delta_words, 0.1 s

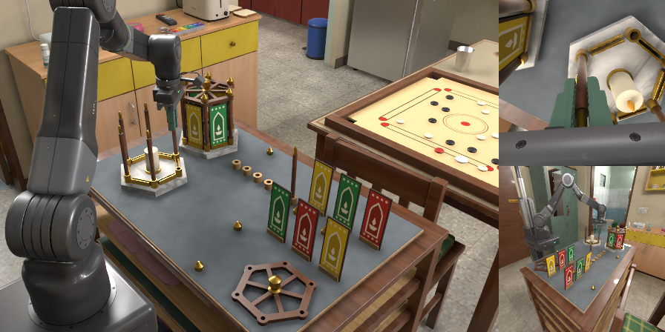R -215 678 1236, 0 100 1, -13 1 -99, 11. Base. Camera 830, 0 55 83, 100 0 0

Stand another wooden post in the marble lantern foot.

R right 0 tipaway 0 open 17 B500500500
